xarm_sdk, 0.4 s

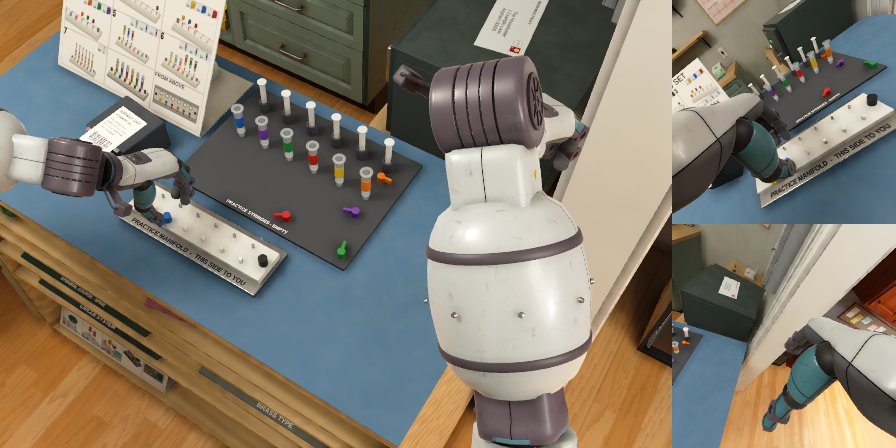R 791 -155 493, 0 0 -100, 100 0 0, 119, tips 21 -14 152, 30 130 154, 6 130 155. L 564 392 87, 5 -1 -100, -97 -22 -5, 39, tips 21 -29 154, 33 -87 155, 9 -88 154. Base. Camera 285 -440 1189, 36 44 -82, 76 -65 -2
right.set_servo_cartesian([790.9, -154.7, 492.6, 179.8, 0.1, 90.0])
right.set_gripper_position(850)
right.move_thumb(21.3, -13.6, 151.9)
right.move_index(30.0, 129.6, 153.6)
right.move_middle(5.7, 130.2, 154.5)
left.set_servo_cartesian([564.1, 392.2, 87.4, -177.4, -1.2, -77.4])
left.set_gripper_position(275)
left.move_thumb(21.4, -28.5, 153.5)
left.move_index(33.3, -87.3, 155.0)
left.move_middle(8.7, -87.5, 154.4)
base.move(0.0, 0.0, 0.0)

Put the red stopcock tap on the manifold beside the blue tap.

right.set_servo_cartesian([791.9, -154.9, 492.0, 179.8, 0.1, 90.0])
left.set_servo_cartesian([618.4, 357.8, 101.0, -177.6, -0.9, -95.0])
left.set_gripper_position(276)
left.move_thumb(21.5, -28.3, 153.5)
left.move_index(33.3, -87.5, 155.0)
left.move_middle(8.7, -87.7, 154.4)
base.move(-0.1, 0.0, 0.0)
